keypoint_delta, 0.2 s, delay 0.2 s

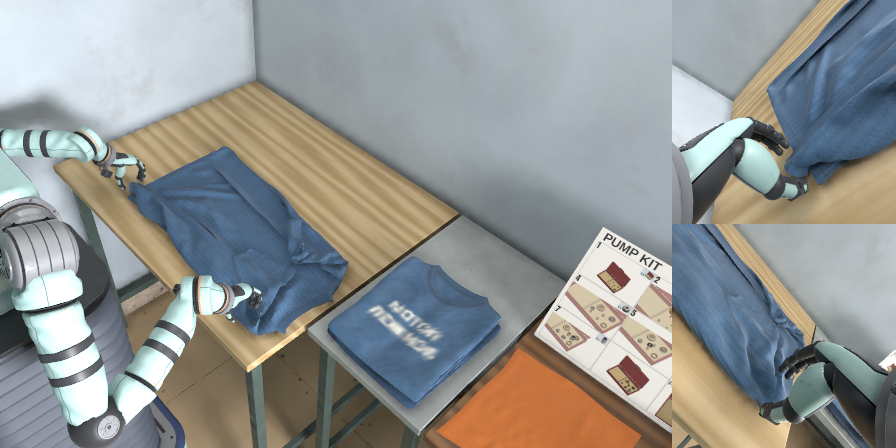R -159 1107 855, 7 99 8, 68 -11 73, 44, tips 13 11 104, 18 68 105, 3 68 105. L -522 1128 1313, 0 100 0, -64 0 -77, 44, tips 13 -11 104, 18 -68 105, 3 -68 105. Base. Camera 1174, 3 69 72, 100 -5 0

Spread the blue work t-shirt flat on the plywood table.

R514439511490498497498502490t500500500i500500500m500500500 L496469502506500504500499497t500500500i500500500m500500500 B500500500
